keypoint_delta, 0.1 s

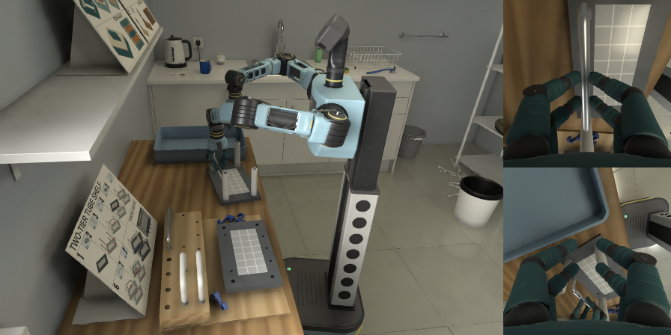R -64 659 1566, 0 100 0, 97 0 -26, 22, tips 18 -19 131, 19 19 131, -19 19 131, -19 -19 131. L -123 744 1338, 3 100 3, 96 -3 29, 6, tips 18 8 130, 19 -14 131, -19 -13 130, -19 9 131. Base. Camera 859, 1 49 87, 100 -2 0

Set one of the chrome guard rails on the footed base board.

R500500500495500501504500499i500500500m500500500r500500499 L499518499496499498507499502t500484491i500525487m500523489r500481491 B500500500
